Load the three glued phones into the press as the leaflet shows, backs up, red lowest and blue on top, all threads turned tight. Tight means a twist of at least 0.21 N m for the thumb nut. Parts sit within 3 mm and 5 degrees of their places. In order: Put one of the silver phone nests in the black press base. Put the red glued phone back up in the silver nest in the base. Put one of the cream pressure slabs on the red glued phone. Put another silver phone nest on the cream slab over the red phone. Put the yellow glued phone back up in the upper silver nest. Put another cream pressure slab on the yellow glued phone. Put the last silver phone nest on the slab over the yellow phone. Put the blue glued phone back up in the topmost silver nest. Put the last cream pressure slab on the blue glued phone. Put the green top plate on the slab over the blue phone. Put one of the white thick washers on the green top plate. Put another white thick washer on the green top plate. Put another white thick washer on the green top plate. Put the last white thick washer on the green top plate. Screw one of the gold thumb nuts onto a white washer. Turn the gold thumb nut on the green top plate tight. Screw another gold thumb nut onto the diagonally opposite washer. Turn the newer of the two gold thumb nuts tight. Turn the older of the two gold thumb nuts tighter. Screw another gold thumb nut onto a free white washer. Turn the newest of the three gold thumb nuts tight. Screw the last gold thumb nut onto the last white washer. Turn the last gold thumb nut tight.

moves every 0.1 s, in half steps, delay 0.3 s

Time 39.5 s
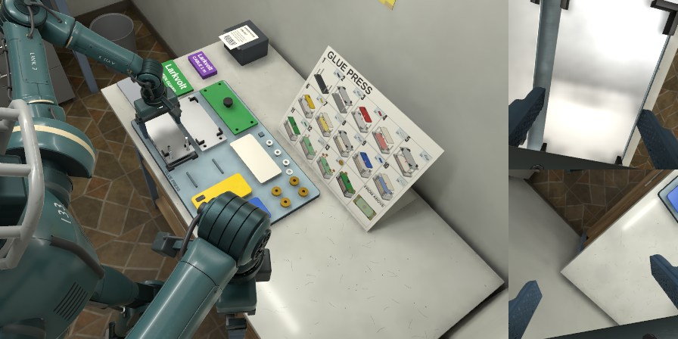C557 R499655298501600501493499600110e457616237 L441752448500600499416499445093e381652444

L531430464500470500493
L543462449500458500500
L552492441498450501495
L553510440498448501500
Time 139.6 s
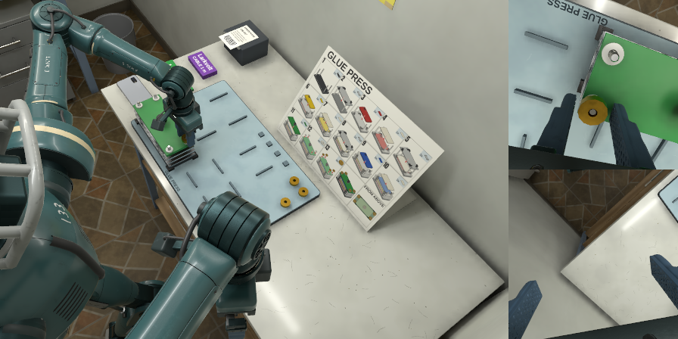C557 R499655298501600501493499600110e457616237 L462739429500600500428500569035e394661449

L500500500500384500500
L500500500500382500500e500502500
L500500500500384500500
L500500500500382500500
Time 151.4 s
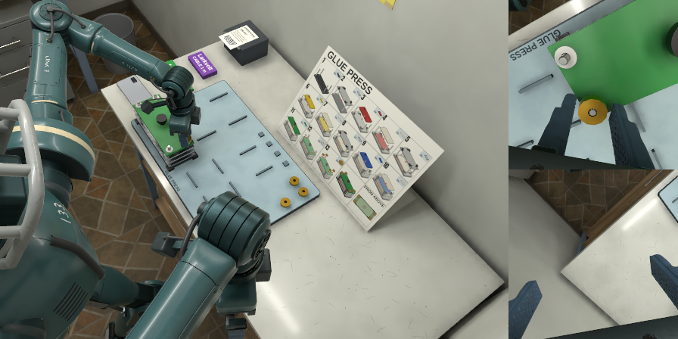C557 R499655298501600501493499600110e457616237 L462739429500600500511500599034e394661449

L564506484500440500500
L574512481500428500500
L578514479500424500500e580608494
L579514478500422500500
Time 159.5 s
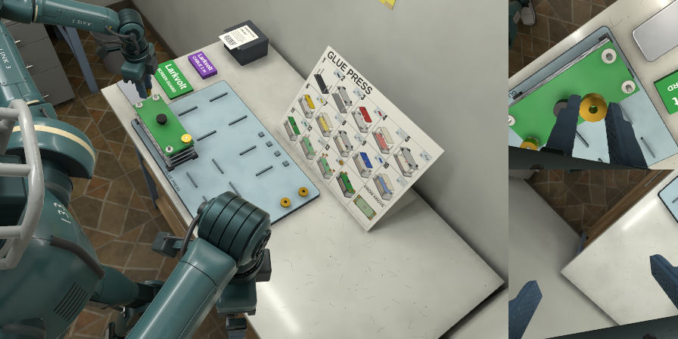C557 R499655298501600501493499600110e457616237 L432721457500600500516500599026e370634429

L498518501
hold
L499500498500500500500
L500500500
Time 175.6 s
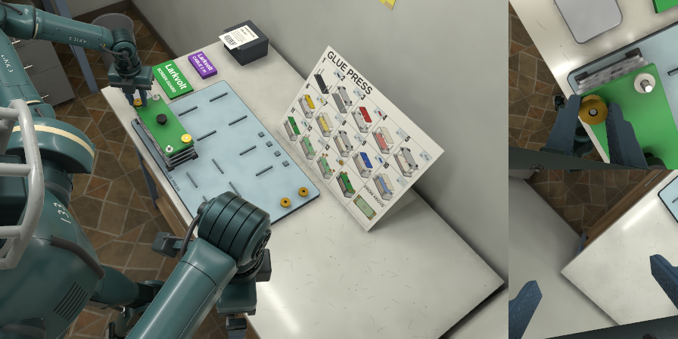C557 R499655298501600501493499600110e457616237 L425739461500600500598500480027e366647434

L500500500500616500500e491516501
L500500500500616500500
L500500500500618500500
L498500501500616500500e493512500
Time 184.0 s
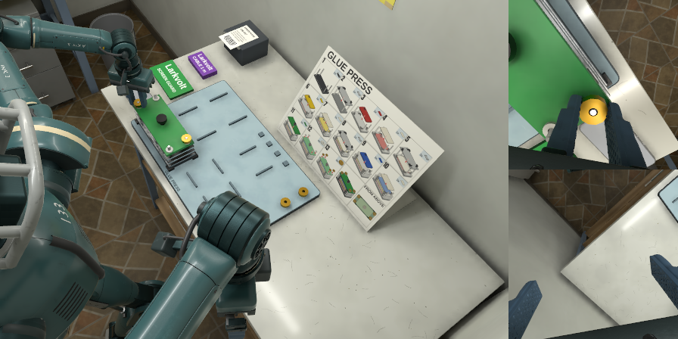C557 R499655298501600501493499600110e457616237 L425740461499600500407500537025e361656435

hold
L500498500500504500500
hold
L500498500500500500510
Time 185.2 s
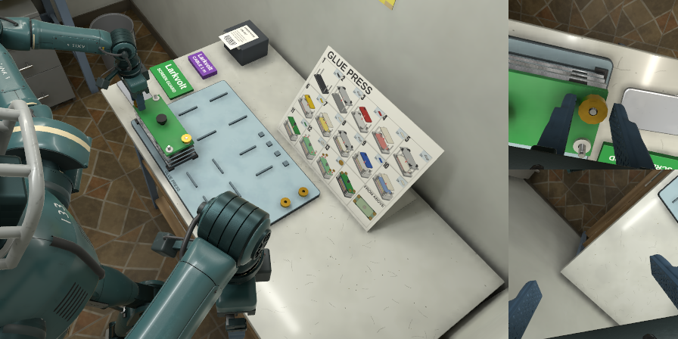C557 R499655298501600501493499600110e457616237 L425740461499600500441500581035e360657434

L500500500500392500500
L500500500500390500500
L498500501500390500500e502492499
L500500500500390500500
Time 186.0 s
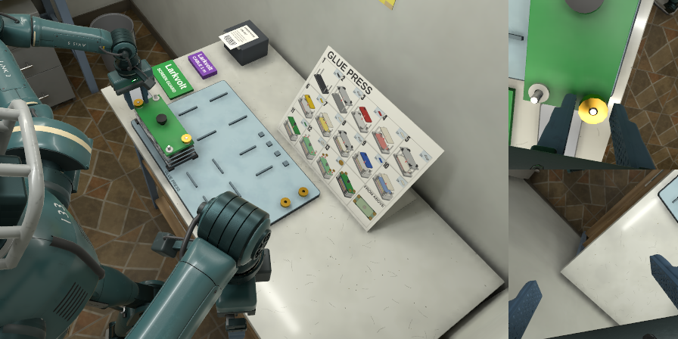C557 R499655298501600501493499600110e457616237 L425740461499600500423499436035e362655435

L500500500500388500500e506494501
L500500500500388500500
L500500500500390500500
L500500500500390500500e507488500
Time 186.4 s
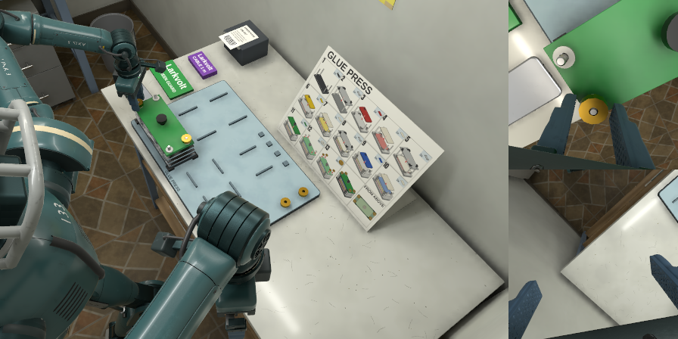C557 R499655298501600501493499600110e457616237 L425740461500600500495500400035e363652434

L500500500500388500500
L500500500500388500500
L500500500500390500500e506488498
L500500500500398500500
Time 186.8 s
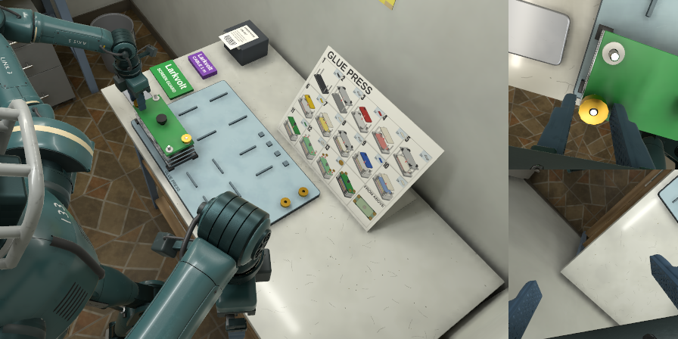C557 R499655298501600501493499600110e457616237 L425740461499600500571500429035e364650434

L500500500500436500500
hold
hold
hold
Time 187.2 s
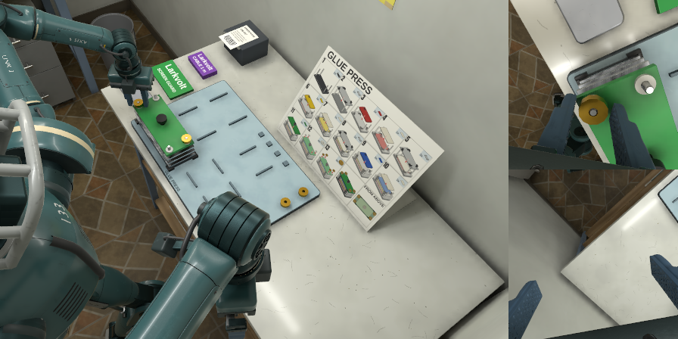C557 R499655298501600501493499600110e457616237 L425740461500600500600500498035e366647434

L500500500500500500493
hold
L500500500500500500493
L500500500500500500493
hold
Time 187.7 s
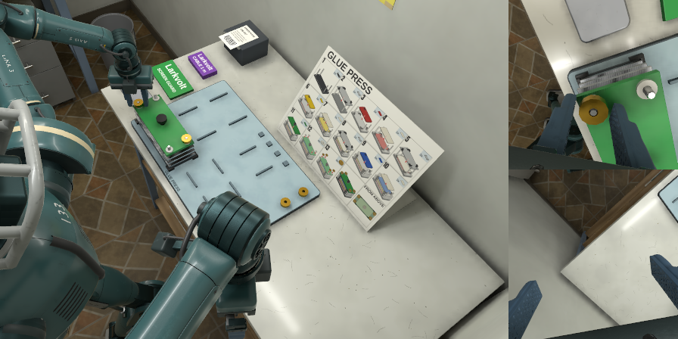C557 R499655298501600501493499600110e457616237 L425740461500600500600501503032e366647434

L500500500500500500493
L500500500500524500504
L500500500500566500500
L500500500500594500500e488516501
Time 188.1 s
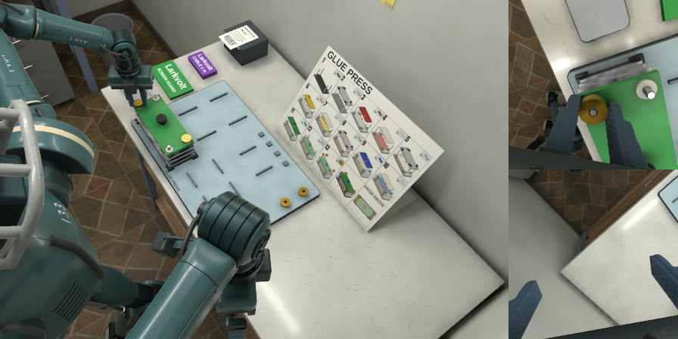C557 R499655298501600501493499600110e457616237 L425740461500600500600500503027e366647434

L500500500500602500504
L500500500500604500500
L500500500500606500500
L500500500500604500500e491516501
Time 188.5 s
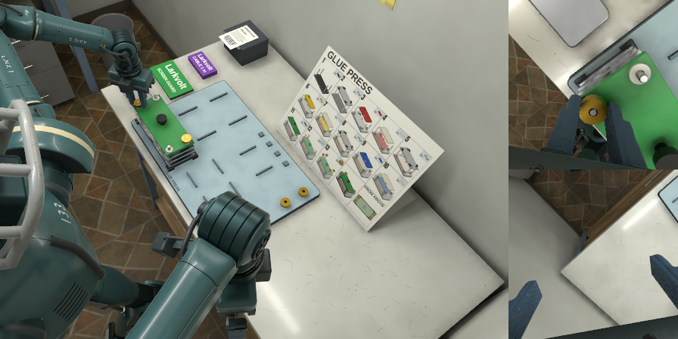C557 R499655298501600501493499600110e457616237 L425740461500600500592500462025e365648434

L500500500500604500500
L500500500500584500500
L500500500500550500500
L500500500500524500500
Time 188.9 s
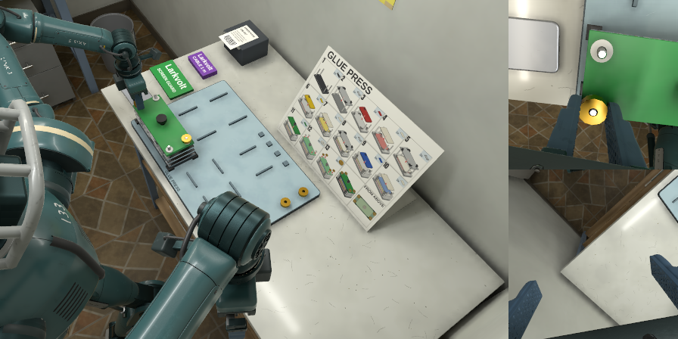C557 R499655298501600501493499600110e457616237 L425740461500600500529500404025e363652434

L500500500500516500500
L500500500500516500500
L500500500500518500500
L500500500500524500500
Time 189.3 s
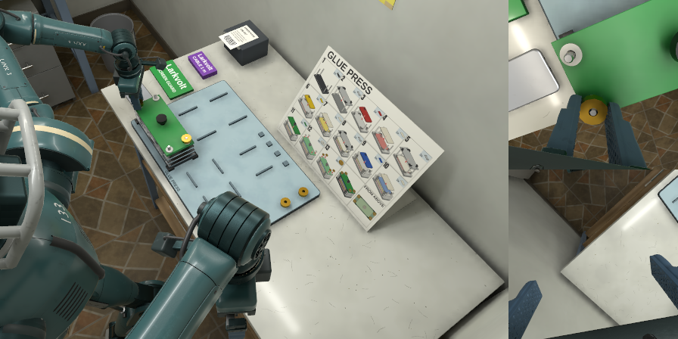C557 R499655298501600501493499600110e457616237 L425740461500600500496500400025e363652434

L498500501500538500500e496508501
L498500501500546500500
L498500501500548500500
L500500500500548500500
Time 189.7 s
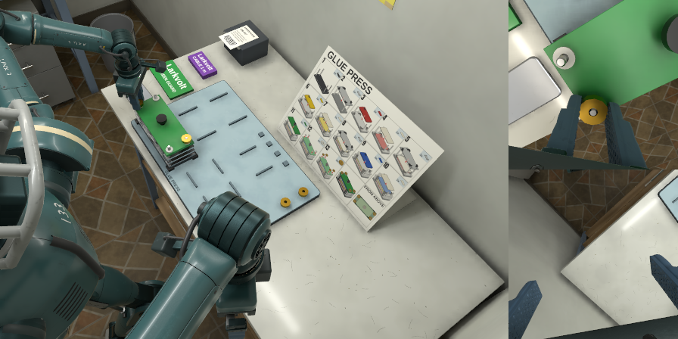C557 R499655298501600501493499600110e457616237 L425740461500600500482500402025e363652434

L500500500500548500500
L498500501500542500500
L498500501500530500500
L498500501500520500500e497508499
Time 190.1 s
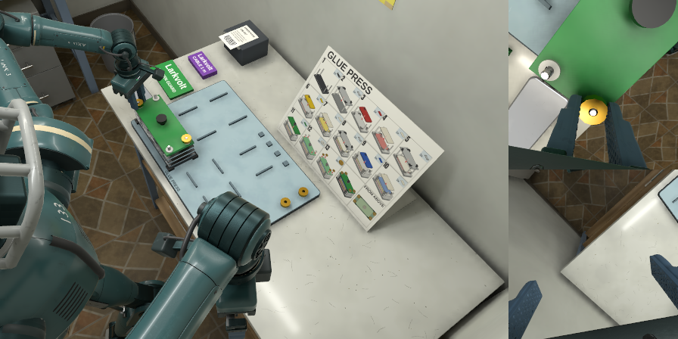C557 R499655298501600501493499600110e457616237 L425740460500600500449500414025e362653435

L500500500500516500500
L500500500500516500500
R500500500 L500500500500498500500
hold
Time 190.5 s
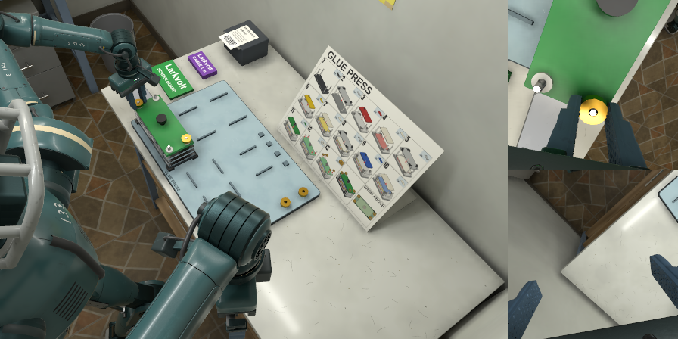C557 R499656298501600501493499600110e457616237 L425740460500600500430500429025e362654434

hold
hold
hold
L500500500500524500500
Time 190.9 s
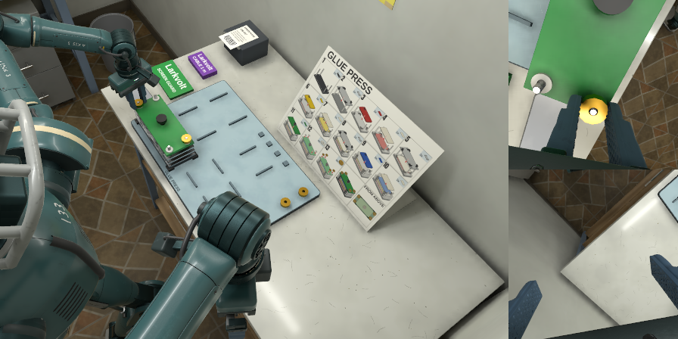C557 R499655298501600501493499600110e457616237 L425740461500600500429500430025e362654434

L500500500500550500500
L500500500500560500500
L500500500500562500504
L500500500500562500500e496510501
L499500498500562500500
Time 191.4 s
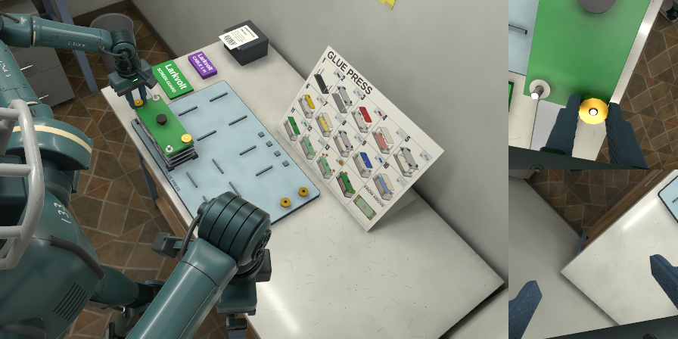C557 R499656298501600501493499600110e457616237 L425740461500600500418500443027e362654434

L500500500500562500500
L500500500500556500500
L500500500500534500504
hold
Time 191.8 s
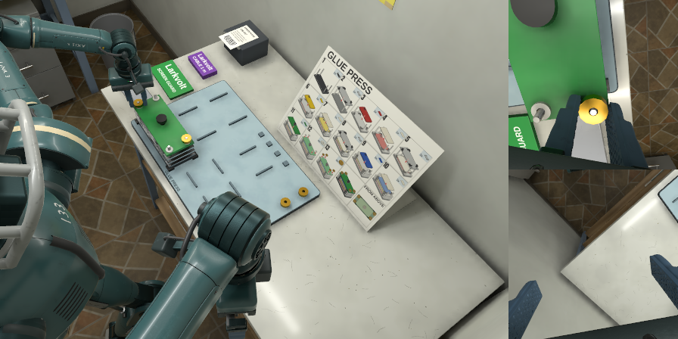C557 R499655298501600501493499600110e457616237 L425740461500600500401500486026e361656434

hold
hold
hold
L500500500500504500510
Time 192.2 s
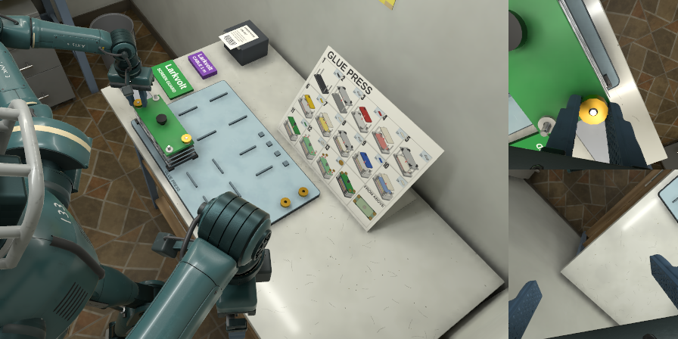C557 R499656298501600501493499600110e457616237 L425740461500600500401500511026e361656434

L500500500500504500509
L500500500500502500500
hold
L500492500
L500480500
L502474496500490500503e494498494
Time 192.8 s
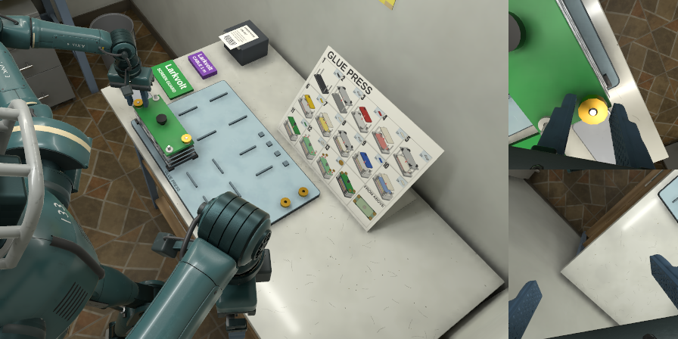C557 R499656298501600501493499600110e457616237 L425740461500600500401500512035e361656434

L509476492500472500500e499500498
L517482486500448500500e504498502
L523492480498426501500e513496508
L528496477498412501500e517494510
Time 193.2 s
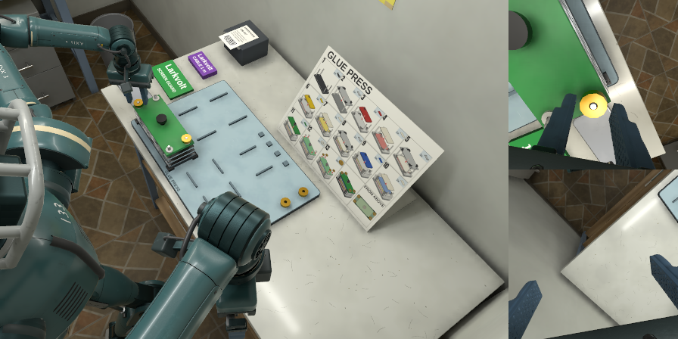C557 R499656298501600501493499600110e457616237 L425736460500600500400500510035e360655434

L531496474500404500500e519494511
L531496474500402500500e519494511
L531496474500402500500e519494511
L531498474500402500500e521498513
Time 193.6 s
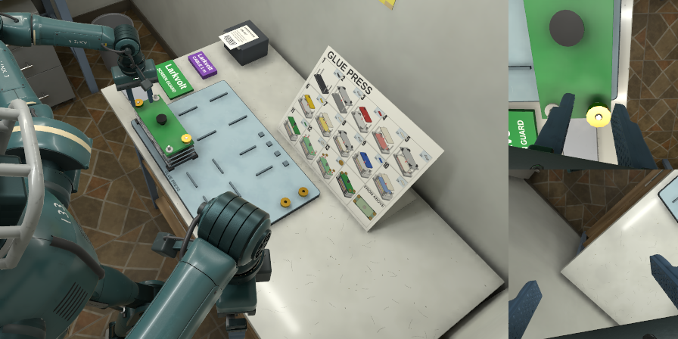C557 R499656298501600501493499600110e457616237 L430734456500600500409499459038e362655435

L531496474500400500500e521500513
L531496474500402500500e521500513
L531496474500400500500e523502513
L531496474500400500500e523504513
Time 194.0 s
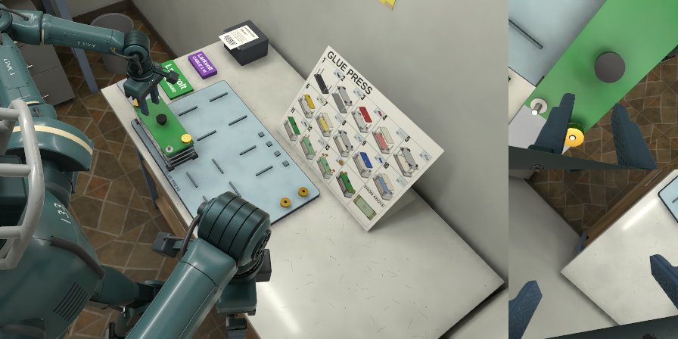C557 R499656298501600501493499600110e457616237 L437733451499600500461500408038e367654438

L529496475500402500500e523506513
L531498474500400500500
L531498474500400500500
L530496473500400500500
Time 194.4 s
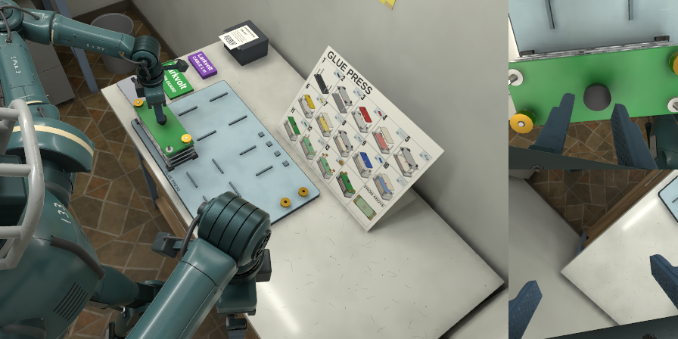C557 R499656298501600501493499600110e457616237 L444732445499600500534500406038e372654441

L530496473500400500500
L531496474500400500500e527520515
L531496474500402500500e527524515
L532496476500402500500e529522514
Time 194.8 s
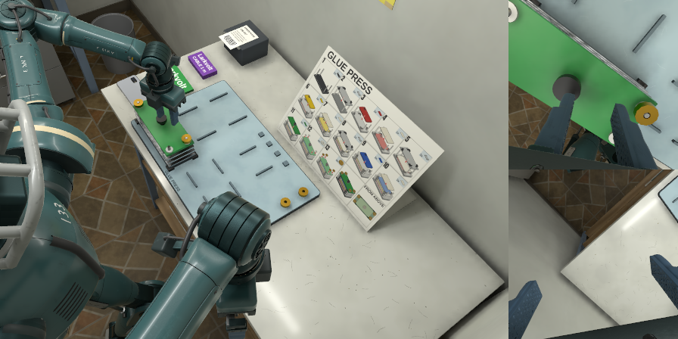C557 R499656298501600501493499600110e457616237 L450731439499600500589501454038e378656444

L529496475500402500500e531522513
L528500477500412500500
L521510481500430500500
L514522488500450500500
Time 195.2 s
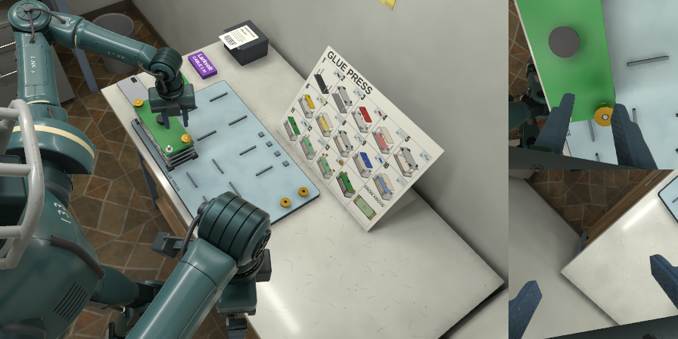C557 R499656298501600501493499600110e457616237 L457730434499600500596501526038e385660447

L508534494499472498500
L505538497499488498500
L502532499500496500500
L500522500
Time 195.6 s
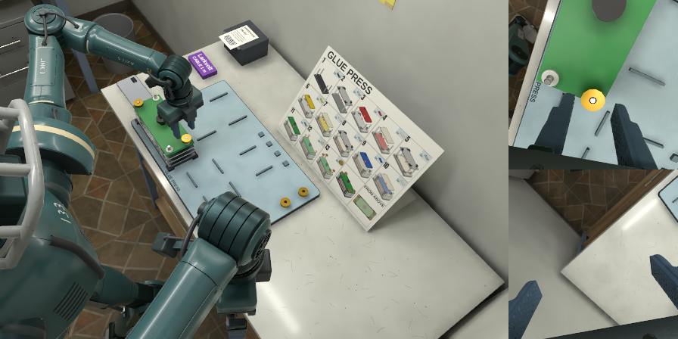C557 R499656298501600501493499600110e457616237 L462732430499600500569500572038e391664449

L500510500
hold
hold
L500500500500500500493
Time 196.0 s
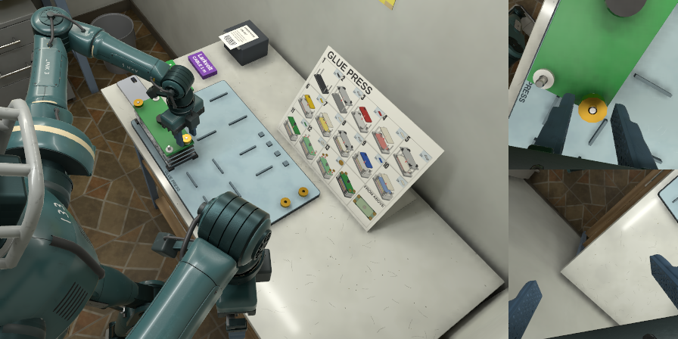C557 R499656298501600501493499600110e457616237 L463739429500600500565500576038e393666450

hold
hold
L498500501500500500493
hold
L500500500500500500493
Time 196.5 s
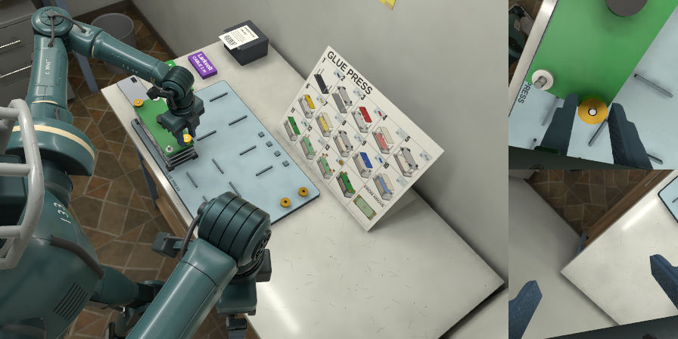C557 R499656298501600501493499600110e457616237 L463740429500600500565500576031e393666450

hold
L500500500500502500493
L500500500500508500504
L498500501500546500500
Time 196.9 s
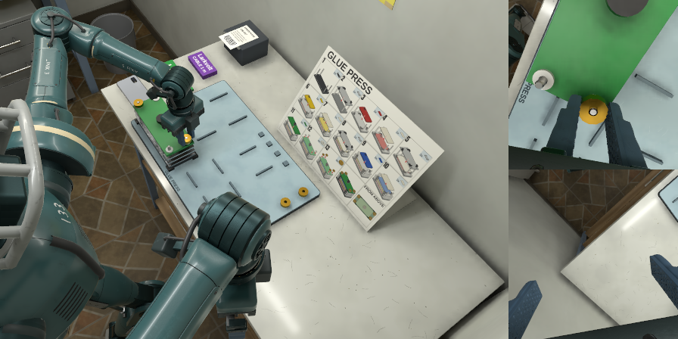C557 R499656298501600501493499600110e457616237 L462740429500600500565500576025e393666450

L498500501500586500500
L498500501500604500500
L500500500502608499500
L500500500502608499500
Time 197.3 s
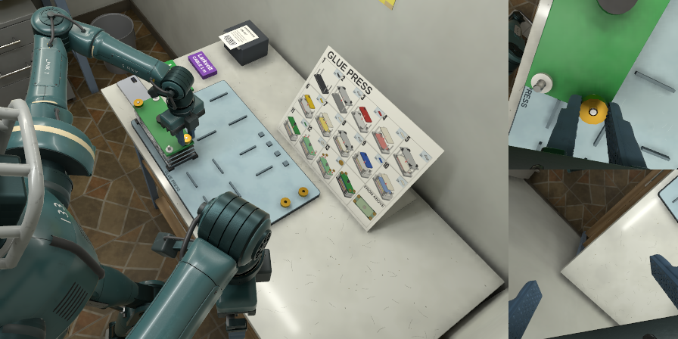C557 R499656298501600501493499600110e457616237 L462740429500600499576500566025e393666450

L500500500500608500500
L500500500500608500500
L498500501500604500500e496508501
L498500501500578500500
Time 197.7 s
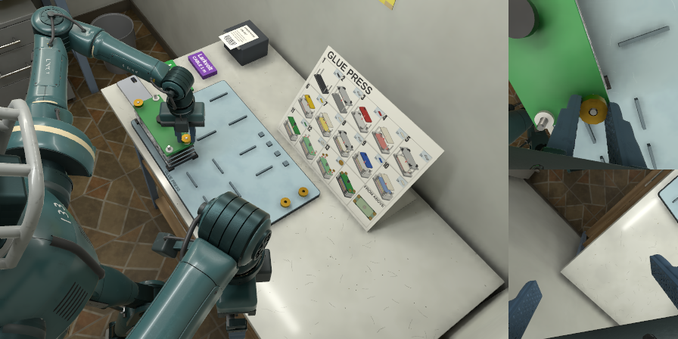C557 R499656298501600501493499600110e457616237 L462740429500600500600500492025e393665450

L500500500500550500500
L500500500500538500500
L500500500500536500500
L500500500500536500500
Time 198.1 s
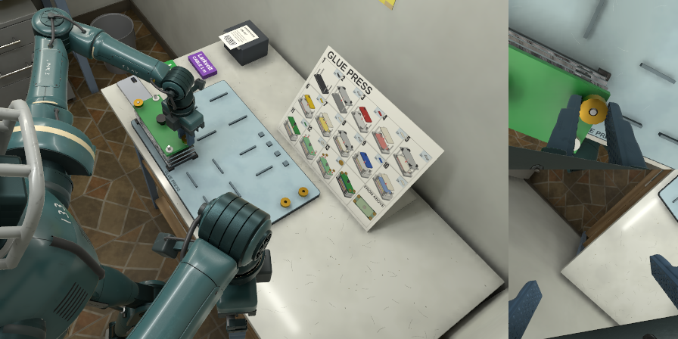C557 R499656298501600501493499600110e457616237 L462740429500600500570500428025e392666450

L500500500500542500500
L500500500500568500500
L500500500500588500500
L500500500500574500500
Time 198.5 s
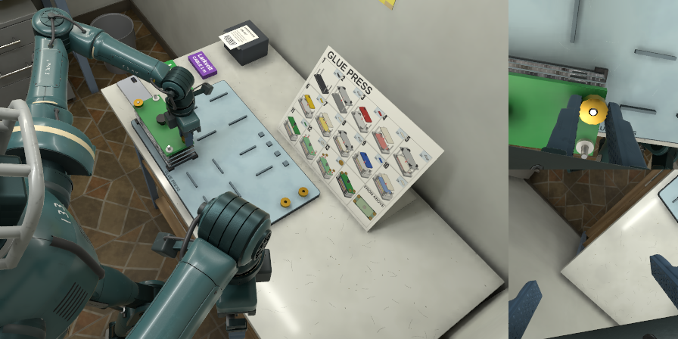C557 R499656298501600501493499600110e457616237 L462740429500600500548500412025e393666450

L500500500500550500500
L500500500500540500500
L500500500500538500500
L500500500500536500500
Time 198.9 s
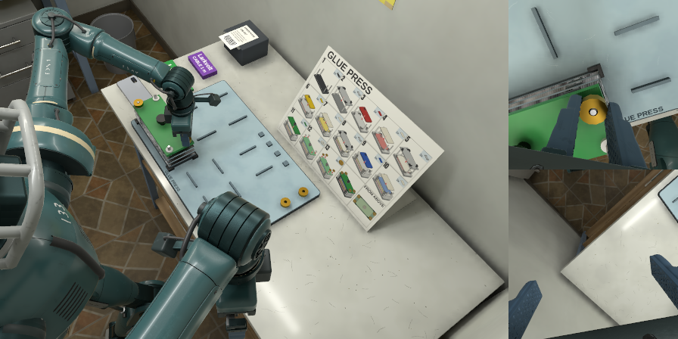C557 R499656298501600501493499600110e457616237 L462740429500600500496500400025e393666450

L500500500500540500500
L500500500500566500500
L500500500500594500500
L500500500500606500500
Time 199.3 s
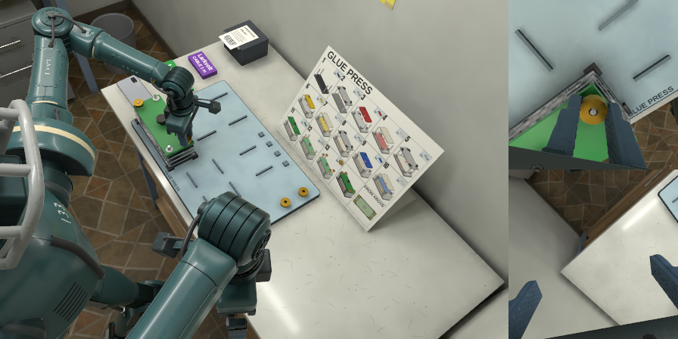C557 R499656298501600501493499600110e457616237 L462740429500600500468500405025e393666450

L500500500500600500500
L500500500500572500500
L500500500500536500500
L500500500500520500500
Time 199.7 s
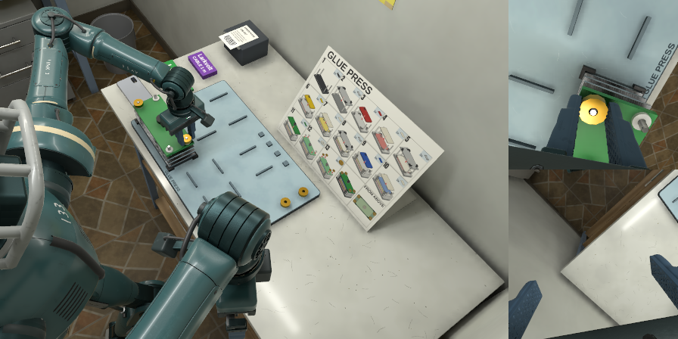C557 R499656298501600501493499600110e457616237 L462740429500600500419500441025e393666450

L500500500500516500500
L500500500500516500500
L500500500500520500500
L500500500500532500500
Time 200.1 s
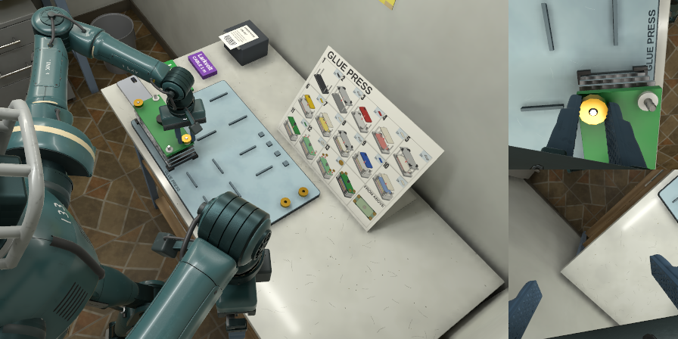C557 R499656298501600501493499600110e457616237 L462740429500600500403500474025e393666450

L500500500500540500500
L500500500500534500500
L500500500500524500500
L500500500500518500500
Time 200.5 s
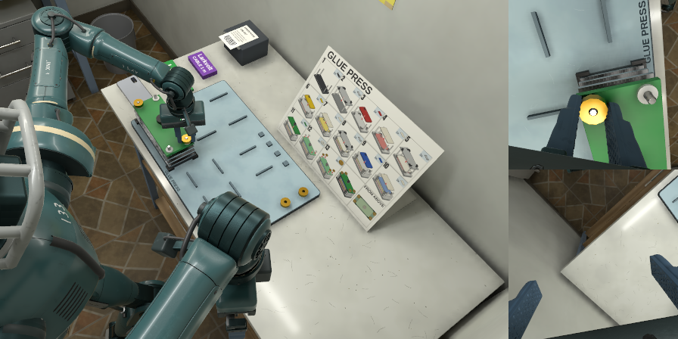C557 R499656298501600501493499600110e457616237 L462740429500600500400500491025e393665450

L500500500500516500500
L500500500500518500500
L500500500500520500500
L500500500500530500500
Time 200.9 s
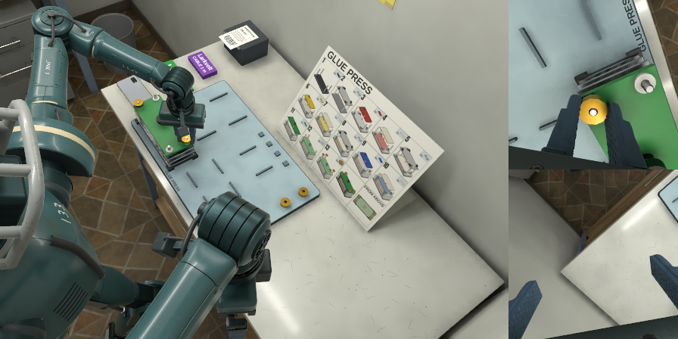C557 R499656298501600501493499600110e457616237 L462740429500600500401500511025e393665450

L500500500500542500500
L499500498500550500500e500506500
L500500500500482500504
hold
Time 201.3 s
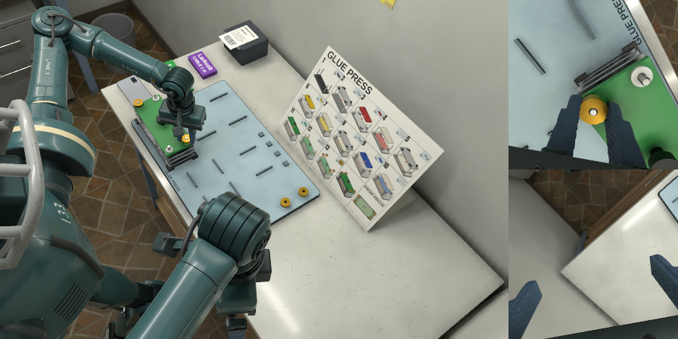C557 R499656298501600501493499600110e457616237 L462740429500600500404500526026e393665450

hold
hold
L500500500500500500504
L500500500500512500500
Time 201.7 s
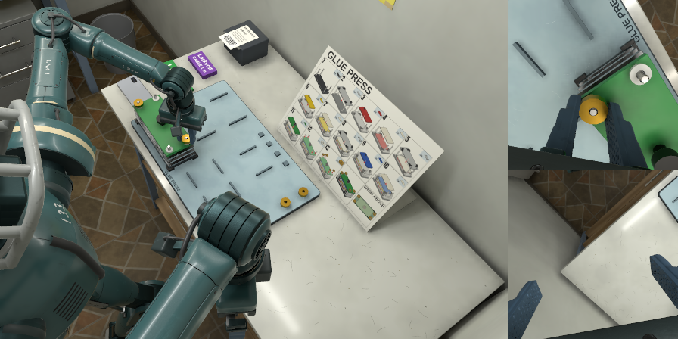C557 R499656298501600501493499600110e457616237 L462740429500600500404500527026e393666450

L500500500500534500500
L500500500500552500500
L499500498500558500504
L497500499500558500500
